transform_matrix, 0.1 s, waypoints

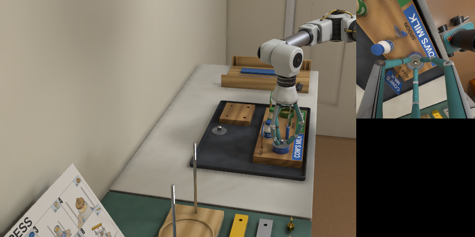R 424 -148 71, 0 2 -100, -57 82 1, 29, tips 0 -21 199, 18 11 200, -18 11 200. Base. Camera 229 1260 836, 34 -83 -44, -93 -36 -3
matrix: -0.819 -0.573 0.001 0.424 -0.573 0.819 0.016 -0.148 -0.010 0.013 -1.000 0.071; gripper: 0.029; thumb: 0.000 -0.021 0.199; index: 0.018 0.011 0.200; middle: -0.018 0.011 0.200
base: 0.000 0.000 0.000

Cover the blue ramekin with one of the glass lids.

matrix: -0.819 -0.573 0.002 0.440 -0.573 0.819 0.017 -0.155 -0.011 0.013 -1.000 0.137; gripper: 0.034; thumb: 0.000 -0.024 0.199; index: 0.020 0.012 0.200; middle: -0.020 0.012 0.200
